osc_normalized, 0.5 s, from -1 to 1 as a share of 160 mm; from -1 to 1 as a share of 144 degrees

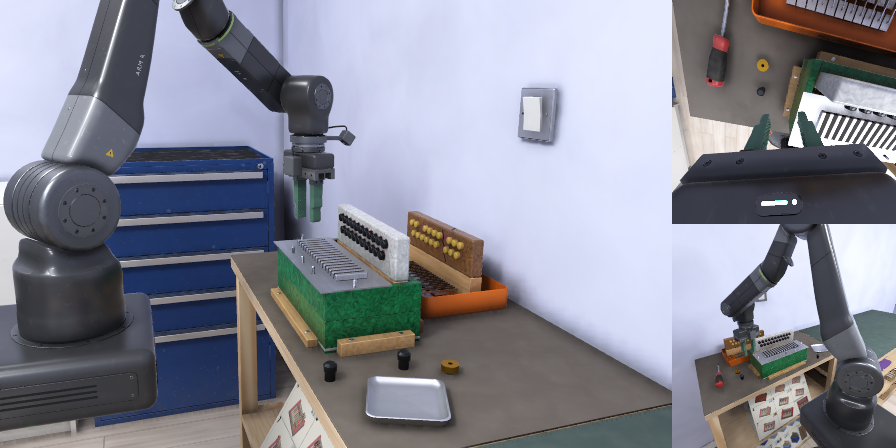R 473 188 141, 0 0 -100, 30 -95 0, 39. Base. Camera 161 -893 387, 32 92 -23, 95 -32 1

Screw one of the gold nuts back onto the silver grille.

[0.294, 0.338, -0.399, -0.001, -0.002, 0.289, 0.29, 0.000, 0.000, 0.000]
